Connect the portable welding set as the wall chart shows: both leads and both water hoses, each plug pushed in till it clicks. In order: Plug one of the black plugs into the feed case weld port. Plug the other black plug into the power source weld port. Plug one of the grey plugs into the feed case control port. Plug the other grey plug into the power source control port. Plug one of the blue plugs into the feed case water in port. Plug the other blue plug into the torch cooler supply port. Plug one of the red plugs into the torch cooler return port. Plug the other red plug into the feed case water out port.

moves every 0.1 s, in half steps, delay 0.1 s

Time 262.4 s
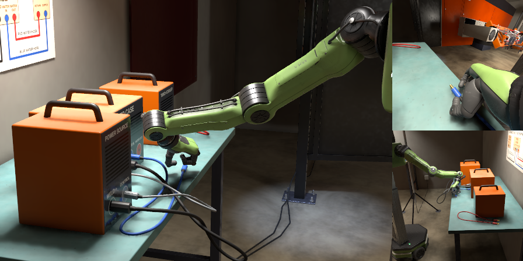C516 R490642659491590543592492537016t517525607i517569608m506544574r490540566e542585623

hold
hold
hold
hold
R502512494500504503500
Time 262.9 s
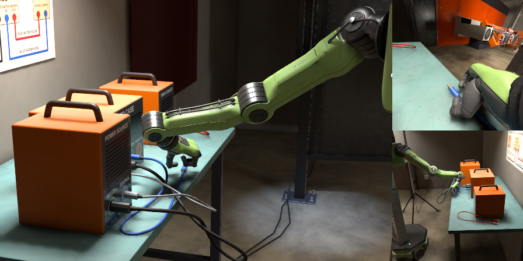C516 R491643659492590543594492534016t517525607i517569608m506544574r490540566e541584622

R505524491499508504500
R505530491499506504500
R503528492499504504500
R502518497
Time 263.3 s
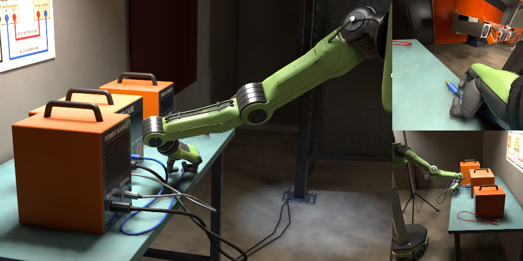C516 R492648657491590543595494530016t517525607i517569608m506544574r490540566e540585619

hold
Rt499499500
hold
Rt500504501i501495500
Rt500504501
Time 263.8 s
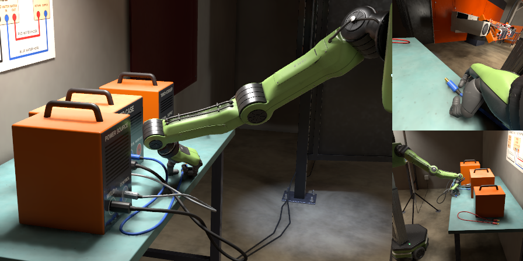C516 R492649657491590543595495530015t517526605i517568608m506544574r490540566e539584619

R503502500i501494500
Rt500502500i501494499
Rt499502500i500494499
Rt499502500i500495500
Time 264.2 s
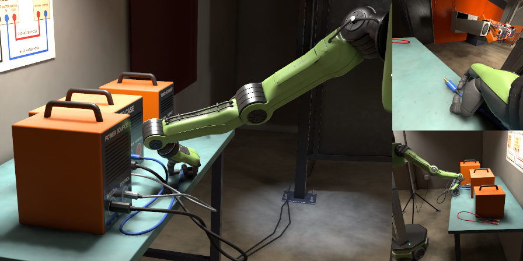C516 R492649657491590543595496530007t518530606i518560608m506544574r490540566e539584618

Rt499503500i500495500
Rt500504500i501495500
Rt500499501i501495500
Rt500502500i501498499
